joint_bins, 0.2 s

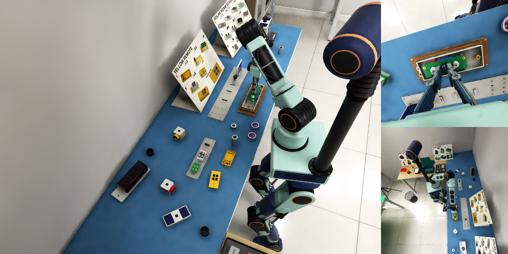R joints 40 49 -41 106 47 44 86, 185 -457 869, 0 0 -100, 24 97 0, 18. Torso joints 397. Base. Camera 230 797 2036, 18 -61 -77, -98 -19 -8

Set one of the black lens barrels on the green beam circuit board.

126 125 126 129 126 130 129 33 128 128 128 128
